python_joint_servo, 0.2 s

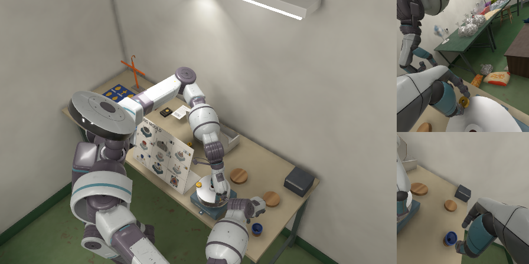R joints 93 55 -89 119 55 -53 38, 638 -116 983, 0 0 -100, 82 57 0, 22, tips 21 29 153, 22 88 155, 9 54 93. L joints 99 51 -104 127 70 -40 6, 495 32 940, 0 0 -100, -26 96 0, 1, tips 6 -43 153, 39 -73 155, 9 -56 87. Torso joints 518. Base. Camera 388 -939 2440, 2 69 -72, 100 -7 -4
right.servo_j([1.632, 0.959, -1.562, 2.084, 0.966, -0.932, 0.670])
right.gripper.move(0.022)
right.move_thumb(0.021, 0.029, 0.153)
right.move_index(0.022, 0.088, 0.155)
right.move_middle(0.009, 0.054, 0.093)
left.servo_j([1.730, 0.888, -1.816, 2.212, 1.216, -0.704, 0.100])
left.gripper.move(0.001)
left.move_thumb(0.006, -0.043, 0.153)
left.move_index(0.039, -0.073, 0.155)
left.move_middle(0.009, -0.056, 0.087)
torso.move(0.518)
base.move(0.000, 0.000, 0.000)

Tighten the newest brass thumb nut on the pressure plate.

right.move_thumb(0.021, 0.028, 0.153)
right.move_index(0.022, 0.087, 0.155)
left.servo_j([1.729, 0.887, -1.816, 2.211, 1.215, -0.704, 0.099])
left.gripper.move(0.002)
left.move_thumb(0.002, -0.042, 0.153)
left.move_index(0.042, -0.075, 0.156)
left.move_middle(0.009, -0.056, 0.086)
